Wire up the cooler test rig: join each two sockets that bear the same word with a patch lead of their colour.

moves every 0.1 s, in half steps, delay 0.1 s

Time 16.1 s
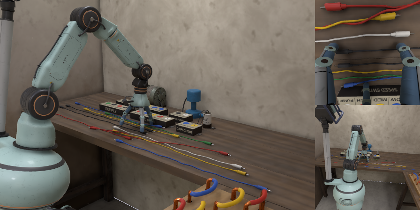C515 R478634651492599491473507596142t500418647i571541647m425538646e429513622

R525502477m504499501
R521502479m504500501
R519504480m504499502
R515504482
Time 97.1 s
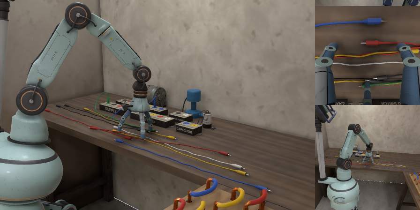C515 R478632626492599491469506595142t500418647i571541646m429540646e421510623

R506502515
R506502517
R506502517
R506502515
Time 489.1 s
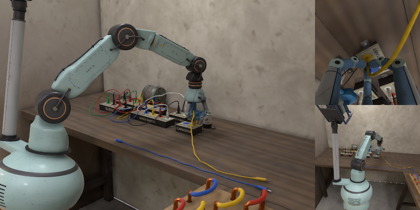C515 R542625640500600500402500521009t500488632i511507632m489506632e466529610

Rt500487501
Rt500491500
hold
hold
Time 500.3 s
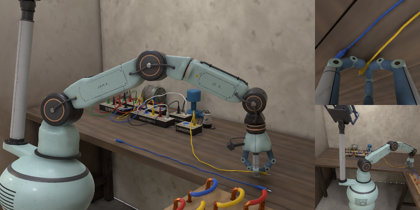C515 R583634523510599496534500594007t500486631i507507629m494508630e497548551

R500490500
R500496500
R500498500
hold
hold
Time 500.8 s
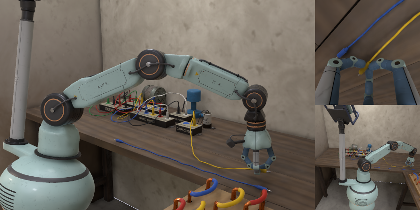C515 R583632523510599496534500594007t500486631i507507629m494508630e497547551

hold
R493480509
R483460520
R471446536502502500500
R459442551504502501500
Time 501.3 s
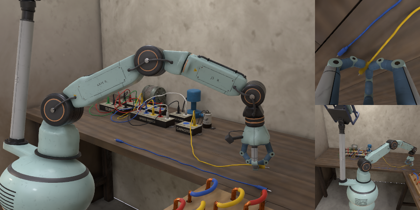C515 R582628525510599496534500594007t500486631i507507629m494508630e495543553

R447448565506502501500
R439464576508502501500
R436478580510502501500
R434484582512502502500
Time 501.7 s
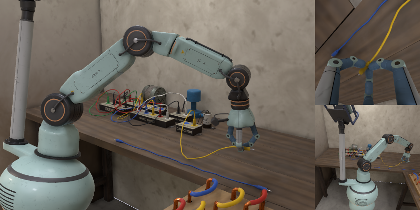C515 R571618539510599500535496593007t500486631i507507629m494508630e485527561

R434488584512502504500
R434488584512502504500
R434488584512504504500
R434488584512504504500
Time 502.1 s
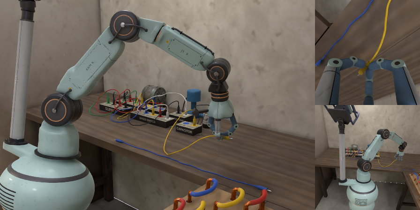C515 R556615557509599508537489592006t500486631i507507629m494508630e473516570

R434490584514502504500
R436490582513502506500
R434488584513504506500
R434488582513504506500m505491494
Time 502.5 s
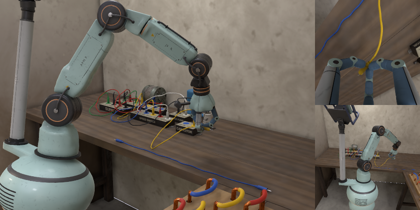C515 R541612576507598516540482590006t500486631i507507629m494508630e461508576

R436488580513502508500
R438490580513504508500
R436490582513504508500
R434488584515504510500
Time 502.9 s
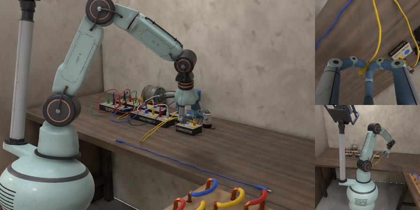C515 R527610594504597525544476587006t500486631i507507629m494508630e450503581

R436488584515502510500
R438490582513502510500
R436490582513504512500
R436488582514504512500
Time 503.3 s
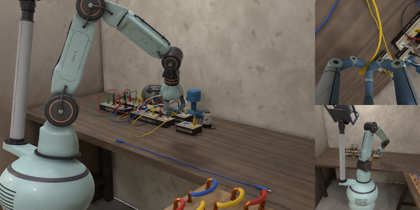C515 R512607612498594534547471583006t500486631i507507629m494508630e441500583

R436488582514504512500
R436488582513502512500
R436488584512502514500
R436488584512504514500
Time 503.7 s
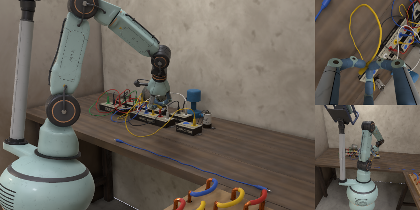C515 R497605630492590542553468579006t500486631i507507629m494508630e434499583

R436488584510504514500
R434488584510502516500
R436490584510502516500
R438490586510502516500
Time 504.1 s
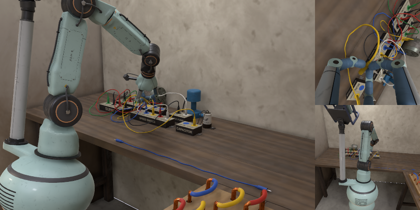C515 R483602648484586549558468575006t500486631i507507629m494508630e431498583

R438488584510502517500
R438488582510502517500
R438490584508502515500
R438488586508502515500
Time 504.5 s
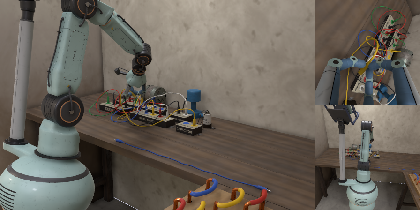C515 R468600667475580554563471572006t500486631i507507629m494508630e431499585

R444488587508502517500
R451490592506502517500
R474492599506500517500
R504494602506500515500
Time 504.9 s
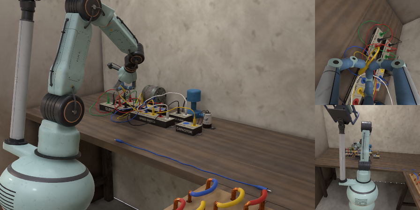C515 R455597686467575558567476570006t500486631i507507629m494508630e434501591

R535496598506502515500t500508496i494493494m504490494
R556498591504502515500
R571500586504502515500
R573502583504500515500
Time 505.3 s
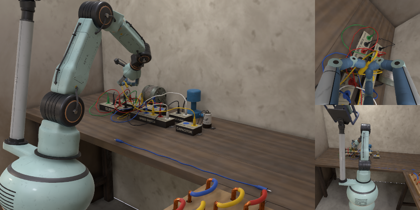C515 R460596707459569560570482569006t500486631i507507629m494508630e444509606

R574510579504500513500
R574524577502502512500
R560550563502502512500
R546570547503502510500
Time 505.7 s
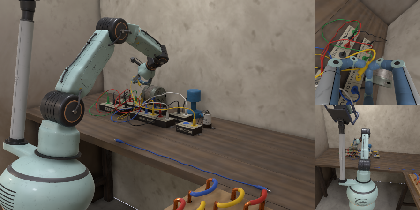C515 R475598724452564560572489569006t500486631i507507629m494508630e457526621

R525550526
R507518509
R500500500
hold
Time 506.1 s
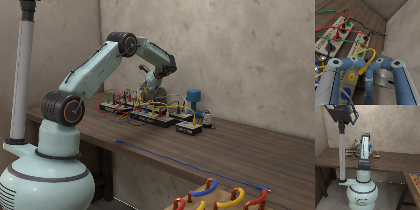C515 R481608731449561561573492568006t500486631i507507629m494508630e463538628

R500502500
R502528502
R504558503500500502500
R504566503
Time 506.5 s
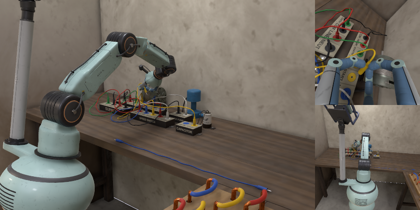C515 R481610731450561561573491568006t500486631i507507629m494508630e464539628

R502550502
R500530500t500510495i494493495m507491494
hold
hold
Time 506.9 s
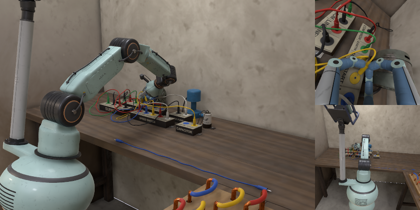C515 R481621731449560561573492568006t500486632i507507630m494508630e466545630

Rt500510494i493493493m507491492
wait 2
R500506498502498500500
R500512498504496499500
R498514502
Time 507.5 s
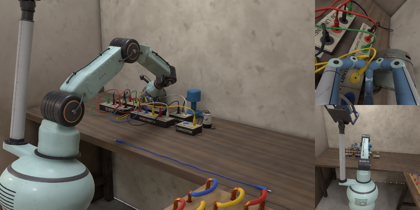C515 R481621731449560561572492568006t500487632i507507630m494508631e466545630

R495510505
R493506507
R491506507
R493506505
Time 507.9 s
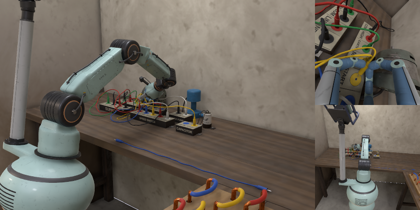C515 R481624731449560562572490569006t500487632i507507630m494508631e466546631

hold
hold
hold
hold
R502502498
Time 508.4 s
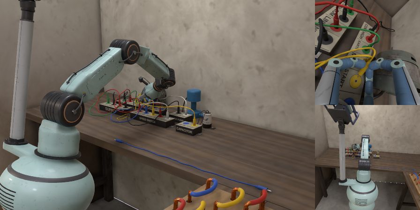C515 R480624732449560562572490569006t500487631i507507630m494508631e466546632

R505502495
R505504493
R505504495
R505504495
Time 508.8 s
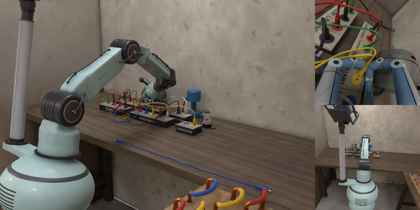C515 R481624731449560562572490569006t500487631i507507630m495508631e466546631

R505504495
R505506497
R504506499
R505502497498498502500
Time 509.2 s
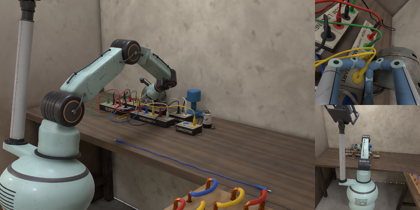C515 R482625730448560561572490569006t500487631i507507630m495508631e467546631

R507498491496498501500
R512498489496498501500
R514498488494498501500
R516498486494496501500
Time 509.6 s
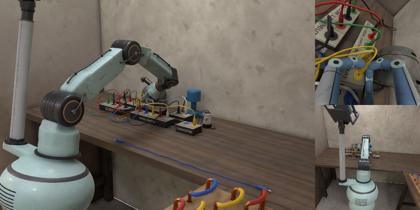C515 R483624729447561559570493571006t500487631i507507630m495509631e467547631

R516500486494496501500
R516502486496496499500
R514504488496496497500
R512504489496496497500
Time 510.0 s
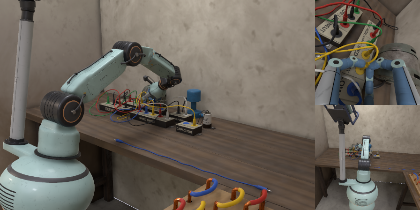C515 R485623726445563555568495573007t500486633i508507630m495509631e469548630

R509504493498496500500
hold
hold
hold
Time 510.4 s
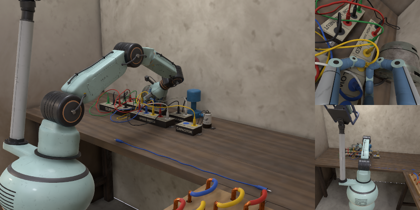C515 R487623725444564553567496574007t500486633i508506630m496509630e470549630

R502508500
R502510500
R502510500
R502510500
R502512500
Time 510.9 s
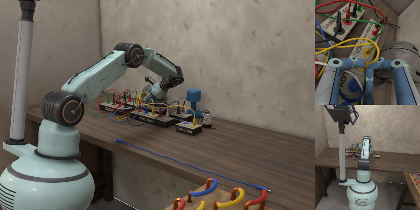C515 R487624725444564553567496574007t500486633i508507630m496509630e470550630

R502512498
hold
R500510500
hold
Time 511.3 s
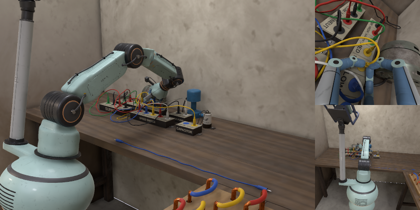C515 R487624725444564553567496574007t500486633i509506630m496509630e470550631

hold
R502508500t500511493i491493494m506491493
R502506500496500497500t500508495i494495497m502493496
R500504500487500488500t500502498i501499500m496497500
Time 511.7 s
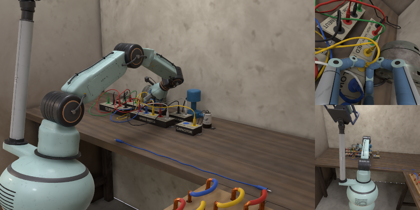C515 R487624725444564553567496574007t500486633i509506630m496509630e470550631

R498500500479500477500t500498500i505501503m491500502
R498496500472498468500i506502503m490500502
R496492501466498465500t500498500i505502502m491501502
R495490503463498463500i503501501m496500501
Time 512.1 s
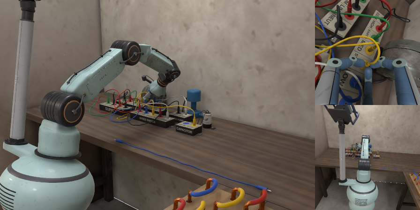C515 R487624725455578543565496576013t500484633i512508632m489508632e466547632

R497488504461498458500i501500500m499500500
R498490502463498461500
R498492502465498461500i499500500
R498496502468500465500
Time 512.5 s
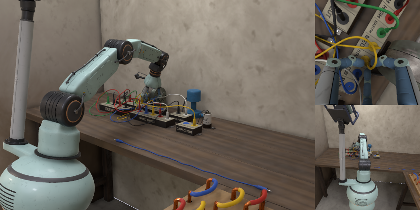C515 R487623725479596519563499577018t500483632i515508633m485508633e458547638

R498498502476500472500
R500500500486500484500
hold
R500500498498500500500
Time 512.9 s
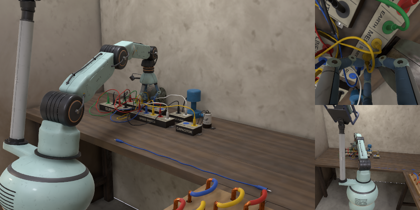C515 R487622724499600501563500578018t500483633i514509633m485508632e452553644

hold
hold
hold
R498500502t500505500i496497500m504498500
R495502503
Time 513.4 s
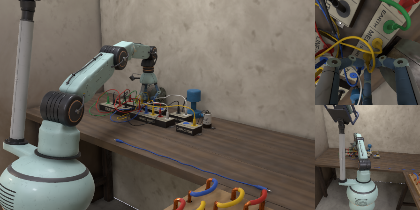C515 R487622724499600500563500578018t500483633i514509633m485508632e452554644

R495502503t500505500i495497500m504498500
R498502502t500501499i497498498m503499498
Rt500507495i490494492m510494493
Rt500502499i496498498m503498498
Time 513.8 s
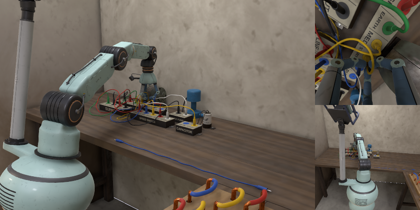C515 R486622725499600500563500578007t500488632i509505633m489506632e452554645

R500506500t500506497i492495495m508495495
R500510500t500510493i486492489m513492489
R500516500i487493489m513493490
R500522500t500509494i488493490m512493491
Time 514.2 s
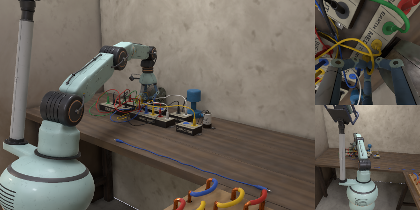C515 R486623725499600501563500578003t500490631i507504631m491505631e452554645

R500526500t500508495i489494492m511493492
R500526500
R500528500m511494493
R500532500
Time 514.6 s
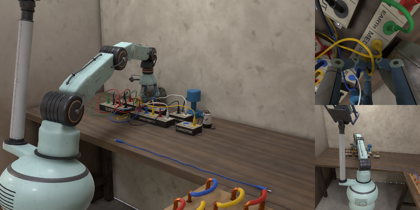C515 R486624725500600501563499578003t500490631i508504630m491506630e452554645

Rt500509495i488493491m512493491
Rt500511494i485491489m515491489
Rt500512493i484490487m516490488
R500528502m517490487
Ri483490486
hold
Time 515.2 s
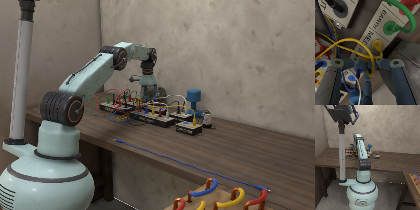C515 R486624725500600501563499578004t500490630i508505630m491506630e452555645

hold
R500516502
R500506502
R500500500
R500496500i485491487m516491487
Rt500510493i486491488m514492489
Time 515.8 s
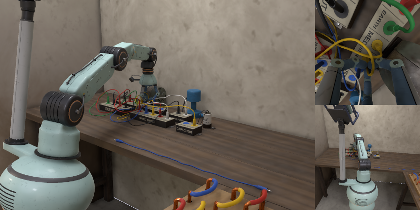C515 R486624725499600500563500578003t500490631i507505631m491506631e452555645

Rt500509495i488493491m512493491
Rt500507496i491494493m509494493
Rt500505497i493495495m507495495
Ri494496496m506496496
Rt500499498i499499497m501499497
Rt500489501i509505500m492504500
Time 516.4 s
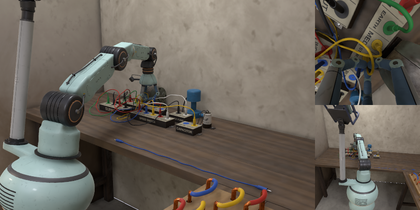C515 R486624725499600500563500578003t500490632i507505632m491505632e452555645

Rt500483502i516509501m486508501
Rt500485502i516509501m486508501
hold
Rt500497499
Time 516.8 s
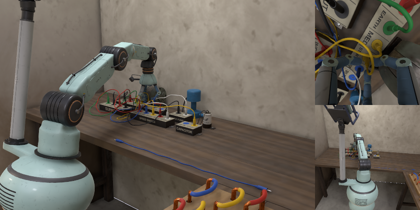C515 R486624725499600500563500578031t500475634i520512632m480512632e452555645

hold
hold
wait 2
R500498500
hold
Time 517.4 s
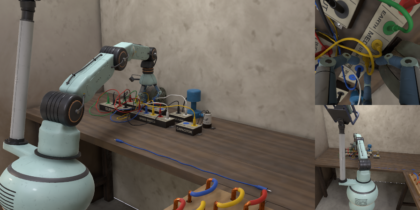C515 R486624725499600500563500578040t500472633i525514632m476514632e452555645

R500492500
R500484500
R498470500
R498460500
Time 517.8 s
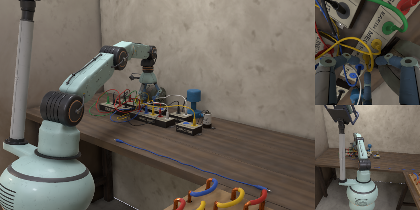C515 R486621725499600500563500578040t500472633i525514632m476514632e452554645

R496448497
R495440495
R491438491
R488442486
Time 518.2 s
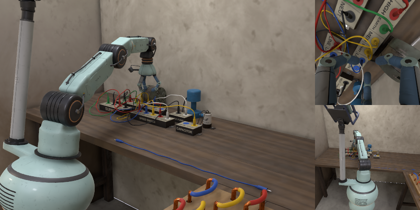C515 R485609724499600501563500578040t500472633i525514632m476514632e451552644

R486450484
R486458484
R489472488
R493484491
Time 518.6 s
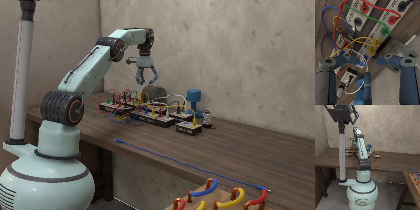C515 R483599721499600501563500578040t500472633i525514632m476514632e449544641

R497496495
hold
hold
B496501500
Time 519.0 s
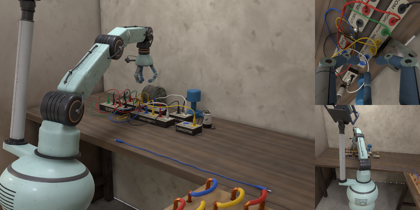C515 R482598720499600500563500578040t500472633i525514632m476514632e449542640

B486501500
B476501500
B474501500
B484501500
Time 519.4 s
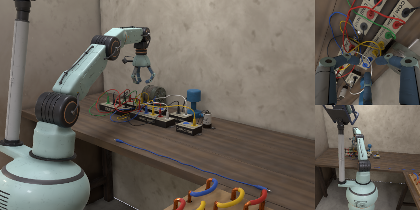C515 R477598715499600500563500578040t500472633i525514632m476514632e445542636

hold
hold
hold
hold
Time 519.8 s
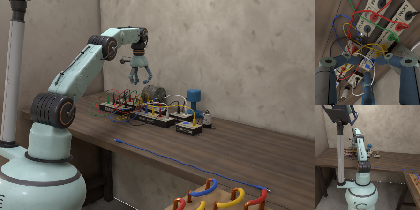C515 R476598713499600500563500578040t500472633i525514632m476514632e442542633

hold
hold
R496500473500494500500t500506500i496498501m504498501
R490500440500484502500
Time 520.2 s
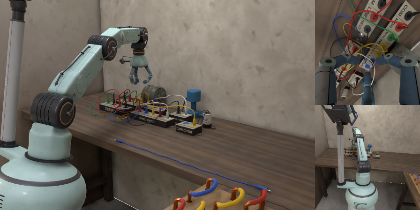C515 R475598713499600500563500578040t500472633i524514632m476514632e442542633

R486500413501464504500i496497500m504498500
R485502401503446506500t500500499i498499499m502499499
R484502395505436507500t500503498i494497497m506497497
R482502393507430509500t500499500i497499499m502498499
